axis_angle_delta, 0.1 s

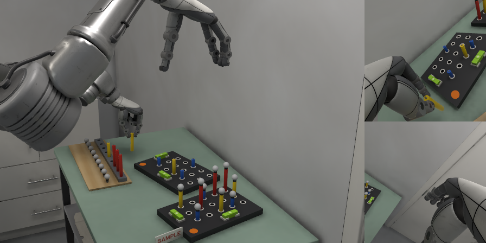R 539 -426 564, 0 0 -100, 100 0 0, 104, tips 9 -10 133, 25 112 135, 7 113 135, -11 113 131. L 626 281 128, 0 0 -100, -99 13 0, 0, tips 17 -39 134, 17 -62 135, 7 -48 72, -11 -45 62. Base. Camera 148 -1282 792, 37 86 -36, 92 -40 0

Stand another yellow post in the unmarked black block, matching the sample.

right position: 0.0 0.0 0.0; rotation: 0.98 0.05 0.21 0.1
left position: 5.4 -1.7 0.3; rotation: 0.22 -0.97 0.06 0.3; thumb: 0.1 -1.4 -0.5; index: 0.2 1.3 -0.5; middle: 0.0 0.0 -0.3; ring: 0.0 -0.1 -0.2
base: 0.0 0.0 0.0
